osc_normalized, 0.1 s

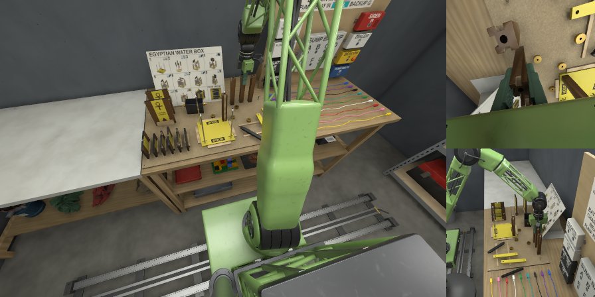R 765 -134 132, 0 0 -100, -100 0 0, 23. Camera 12 176 599, 57 -15 -81, -25 -97 0

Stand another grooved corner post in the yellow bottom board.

[-0.012, 0.005, 0.117, 0.000, 0.000, 0.000, 0.76]
